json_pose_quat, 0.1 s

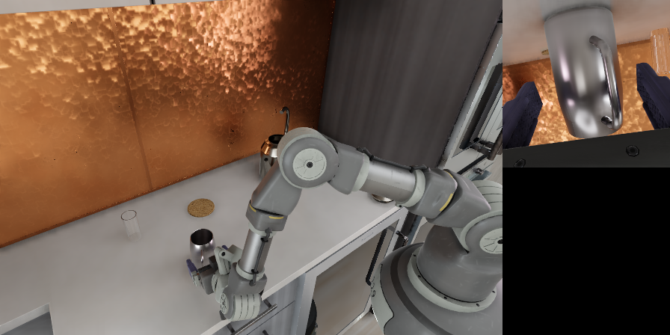R 607 -34 74, 56 -73 -38, 79 61 -1, 94. Camera 400 489 751, 14 -82 -56, -99 -17 0
{"arm": {"position": [0.607, -0.034, 0.074], "rotation": [0.498, 0.365, 0.747, -0.247], "gripper": 0.094}}

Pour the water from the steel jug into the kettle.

{"arm": {"position": [0.623, -0.055, 0.070], "rotation": [0.499, 0.364, 0.747, -0.246]}}
